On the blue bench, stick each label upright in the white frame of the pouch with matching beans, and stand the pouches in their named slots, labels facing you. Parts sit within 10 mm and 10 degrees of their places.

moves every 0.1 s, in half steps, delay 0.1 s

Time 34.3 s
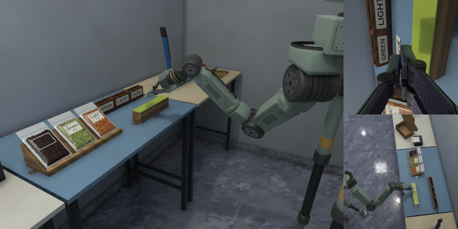C523 R474585513431560540551580470000e585608485

R436496421499500498500
R436496421499500498500
R434496421499500498500
R433496420498500496500
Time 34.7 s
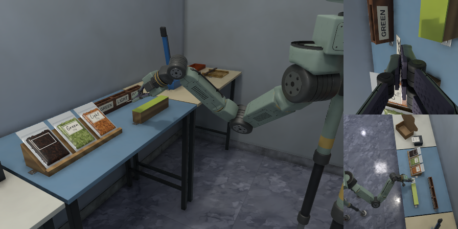C523 R458584494432561540553579469000e566602485

R436496421
R435496419497498499500
R437498423497498499500e431468481
R435496423499500498500
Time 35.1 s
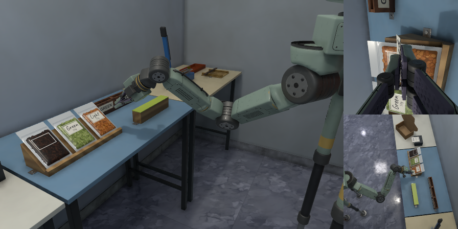C523 R446583478433563539555577468000e554598482

R434496421499500498500
R437496423497498499500
R436496421497498497500
R436496421
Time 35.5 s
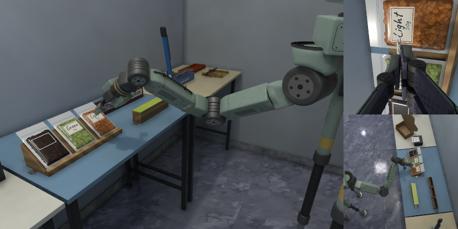C523 R431582461434565538556576468000e539590475

R436496421499500498500
R436496421499500498500
R436496421499500498500
R440500430497500499500
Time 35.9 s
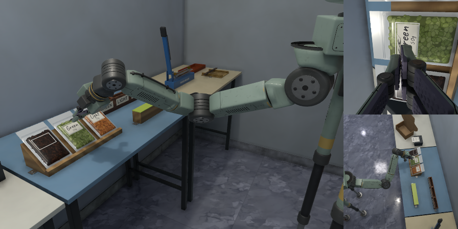C523 R415581441436567538558574466000e521580459

R444504439497498499500e460464447
R455512454e475474461
R461516464
R471516478500500500500
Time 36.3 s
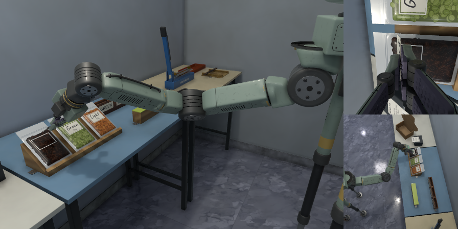C523 R404583429437568537559573466000e514574448

R483510490
R492504497
hold
hold
